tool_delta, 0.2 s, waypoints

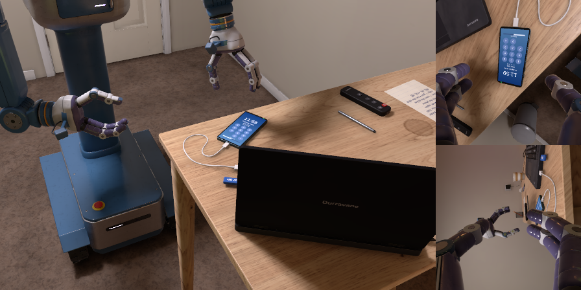R -219 579 816, 100 -4 0, 4 100 2, 50, tips 0 -34 145, 12 33 146, -12 33 146. L 59 571 943, 23 94 -25, -80 33 50, 101, tips 0 60 145, 12 -58 146, -12 -58 146. Camera 705, 2 63 77, 100 -3 0

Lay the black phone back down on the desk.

done
